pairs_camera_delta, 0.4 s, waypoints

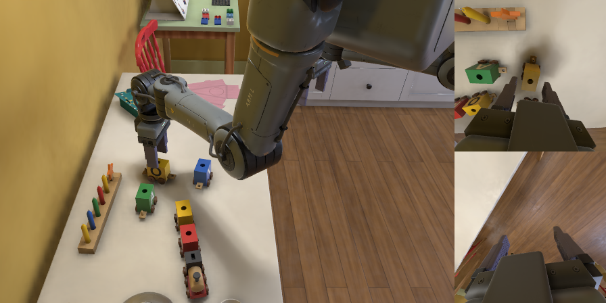R 241 -167 1212, -2 77 63, 64 -48 60, 94. L -184 11 1111, -2 77 64, 25 -61 75, 54. Base. Camera 800, 2 -77 -64

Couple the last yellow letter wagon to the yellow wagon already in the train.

R: position x=+0 y=+0 z=+0 | L: position x=-1 y=+20 z=+16 | base forward=+0 left=+0 turn_left=+0.0
